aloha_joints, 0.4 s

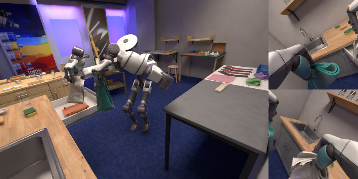R joints 115 41 -45 109 55 -96 43, 800 -159 1118, 19 3 -98, 97 12 19, 2, tips 17 41 154, 30 62 155, 6 65 155. L joints 118 38 -50 107 56 -95 44, 803 119 1116, 17 -3 -99, -97 17 -17, 4, tips 22 -40 154, 29 -65 156, 6 -64 154. Torso joints 282. Base. Camera 1395 705 1407, -80 -44 -41, -44 89 -8
[2.065, 0.669, -0.874, 1.874, 0.982, -1.653, 0.772, 0.03, 0.022, -0.040, 0.154, 0.029, -0.065, 0.156, 0.006, -0.064, 0.154, 2.009, 0.712, -0.794, 1.903, 0.956, -1.676, 0.755, 0.02, 0.017, 0.041, 0.154, 0.030, 0.062, 0.155, 0.006, 0.065, 0.155, 0.282, 0.000, 0.000, 0.000]

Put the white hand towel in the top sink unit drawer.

[2.064, 0.673, -0.872, 1.877, 0.983, -1.651, 0.772, 0.00, 0.025, -0.075, 0.141, 0.029, -0.042, 0.145, 0.007, -0.054, 0.149, 2.012, 0.710, -0.796, 1.903, 0.954, -1.680, 0.756, 0.00, 0.024, 0.075, 0.141, 0.029, 0.042, 0.145, 0.007, 0.054, 0.150, 0.282, 0.020, -0.025, -0.196]
